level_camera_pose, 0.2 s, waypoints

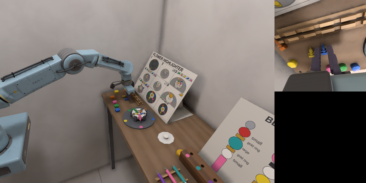R -44 567 906, 8 100 3, 41 0 -91, 16. Base. Camera 596, 2 51 86, 100 -3 0
R489642477508600503541500409016 B500500500

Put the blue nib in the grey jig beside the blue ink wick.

R489644477508600503541500409016
